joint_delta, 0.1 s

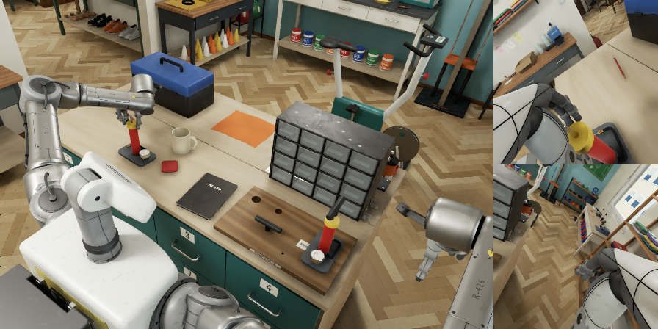R joints 50 125 -41 95 -72 66 -161, 463 -579 363, 0 0 -100, 93 -36 0, 104, tips 9 -10 133, 25 112 135, 7 113 135, -11 113 131. L joints 98 80 -109 96 77 -89 126, 635 575 167, 1 -1 -100, 5 -100 1, 51, tips 13 -17 134, 26 -84 135, 7 -85 135, -11 -44 71. Torso joints 707. Base. Camera -200 -466 1026, 67 39 -64, 54 -84 6

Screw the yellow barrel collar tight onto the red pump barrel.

R500501498501501498500500 L500419494368630394662501t500500500i500500500m500500500r500500500 T501 B500500500
